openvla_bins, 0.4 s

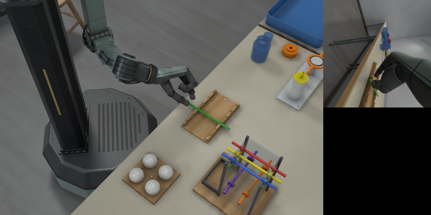R 93 -32 1386, 57 76 31, 67 -65 35, 3, tips 20 40 149, 21 72 150, 8 53 89, -13 48 80. Base. Camera 1903, -1 -60 -80

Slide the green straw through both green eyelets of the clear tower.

132 137 136 128 128 128 6 128 128 128 128 128 128 128 128 128 128 128 128 128 128 128
